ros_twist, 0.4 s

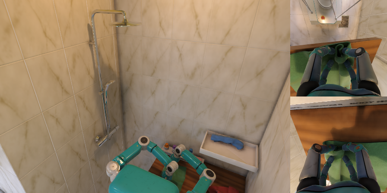R 494 -27 28, 0 29 -96, -70 -68 -21, 33, tips 0 -22 122, 21 0 122, 0 24 122, -26 0 122. L 299 -34 25, 0 28 -96, -70 69 19, 35, tips 0 21 122, 21 0 122, 0 -27 122, -29 0 122. Base. Camera -615 -357 1357, 77 42 -49, 47 -88 0

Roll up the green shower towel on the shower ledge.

right_twist: {linear: {x: 0.002, y: -0.016, z: 0.009}, angular: {x: -0.09, y: 0.00, z: 0.00}}
right_gripper: {position: 0.074}
right_thumb: {thumb_x: 0.000, thumb_y: -0.058, thumb_z: 0.001}
right_index: {index_x: 0.060, index_y: 0.000, index_z: 0.002}
right_middle: {middle_x: 0.000, middle_y: 0.051, middle_z: 0.000}
right_ring: {ring_x: -0.047, ring_y: 0.000, ring_z: 0.000}
left_twist: {linear: {x: -0.006, y: -0.018, z: 0.009}, angular: {x: -0.08, y: 0.00, z: 0.00}}
left_gripper: {position: 0.074}
left_thumb: {thumb_x: 0.000, thumb_y: 0.059, thumb_z: 0.004}
left_index: {index_x: 0.059, index_y: 0.000, index_z: 0.002}
left_middle: {middle_x: 0.000, middle_y: -0.042, middle_z: 0.002}
left_ring: {ring_x: -0.038, ring_y: 0.000, ring_z: 0.001}
cmd_vel: {linear: {x: 0.000, y: 0.000}, angular: {z: 0.000}}
